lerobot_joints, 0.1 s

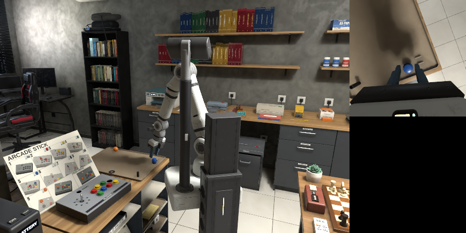R joints -41 16 141 -1 5 1, 359 256 864, 23 20 -95, 66 -75 0, 37. Torso joints 459. Base. Camera -1149 393 1533, 95 -17 -27, -18 -98 0
{"j1.pos": -40.7, "j2.pos": 16.0, "j3.pos": 141.2, "j4.pos": -1.2, "j5.pos": 4.9, "j6.pos": 0.8, "grip.pos": 34, "t1.pos": 459.4, "forward.pos": 0.0, "left.pos": 0.0, "turn_left.pos": 0.0}

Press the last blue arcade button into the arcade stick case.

{"j1.pos": -40.6, "j2.pos": 17.2, "j3.pos": 141.1, "j4.pos": -1.5, "j5.pos": 3.9, "j6.pos": 1.0, "grip.pos": 34, "t1.pos": 459.4, "forward.pos": 0.2, "left.pos": 0.0, "turn_left.pos": 0.0}
